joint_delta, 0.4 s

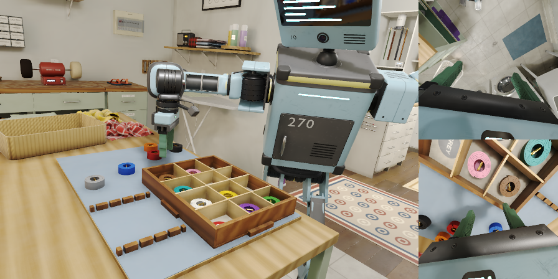R joints 104 86 -75 110 -89 95 -68, 401 -485 986, 0 0 -100, 100 4 0, 62. L joints 9 135 32 100 -46 92 -150, 418 345 1223, 0 0 -100, 0 100 0, 110. Torso joints 433. Base. Camera 1200 -236 1278, -95 -14 -29, -17 98 8

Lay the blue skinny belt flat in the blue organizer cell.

R469521513325486483303500 B500500500
